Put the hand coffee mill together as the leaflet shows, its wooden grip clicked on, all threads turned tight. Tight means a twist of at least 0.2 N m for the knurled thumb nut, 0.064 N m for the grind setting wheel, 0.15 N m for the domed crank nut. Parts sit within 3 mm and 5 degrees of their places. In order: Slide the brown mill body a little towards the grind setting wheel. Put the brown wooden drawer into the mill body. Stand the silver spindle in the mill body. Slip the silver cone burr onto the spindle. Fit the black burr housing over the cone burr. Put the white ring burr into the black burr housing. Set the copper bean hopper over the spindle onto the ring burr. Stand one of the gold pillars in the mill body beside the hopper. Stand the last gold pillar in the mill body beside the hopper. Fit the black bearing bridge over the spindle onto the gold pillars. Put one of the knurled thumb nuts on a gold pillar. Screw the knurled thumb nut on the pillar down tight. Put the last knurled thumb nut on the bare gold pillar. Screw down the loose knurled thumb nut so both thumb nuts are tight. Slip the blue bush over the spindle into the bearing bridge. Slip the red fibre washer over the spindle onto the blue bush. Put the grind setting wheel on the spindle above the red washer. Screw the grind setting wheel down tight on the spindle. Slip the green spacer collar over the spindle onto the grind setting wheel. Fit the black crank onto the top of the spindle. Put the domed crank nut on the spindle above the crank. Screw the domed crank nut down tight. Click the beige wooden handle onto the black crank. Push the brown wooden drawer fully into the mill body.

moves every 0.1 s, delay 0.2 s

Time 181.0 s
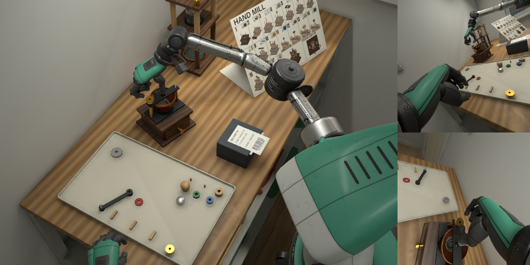C551 R458739485499600500405499470016t517525607i517569608m506543574r491540566l478539559e556713472 L447759364514584553521550416016t515468624i521438625m504438625r487437622l472435609e501755263

R501475499
R500488500
hold
hold
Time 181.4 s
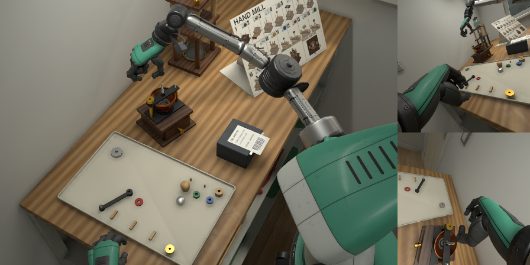C551 R458724484499600500405499470016t517525607i517569608m506543574r491540566l478539559e552707469 L447759364514584553521550416016t515468624i521438625m504438625r487437622l472435609e501755263

hold
Rt500499502i499501503
Rt501493509i498509511
Rt502480517i498523517
Rt501469514i499531512
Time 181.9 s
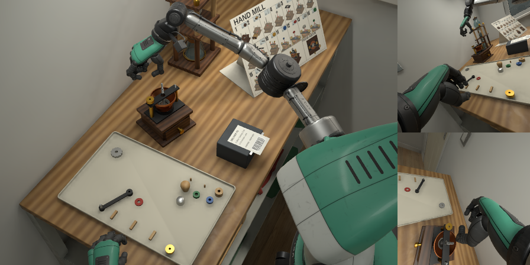C551 R458724484499600500405499470023t518521613i515575616m506543574r491540566l478539559e552707469 L447759364514584553521550416016t515468624i521438625m504438625r487437622l472435609e501755263

Rt499471507i501525504
Rt497482500i501513499
hold
Rt498498499
